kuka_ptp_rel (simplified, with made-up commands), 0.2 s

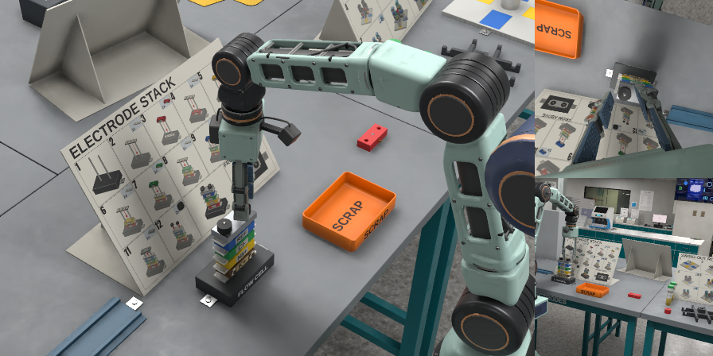R joints -6 12 -3 96 0 72 155, 481 26 171, 0 0 -100, -47 88 0, 44. Torso joints 255. Base. Camera -180 880 1182, 43 -61 -67, -81 -59 1

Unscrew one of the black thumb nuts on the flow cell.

PTP_REL {A1 0.01, A2 0.17, A3 -0.03, A4 0.71, A5 0.02, A6 -0.89, A7 -0.06}
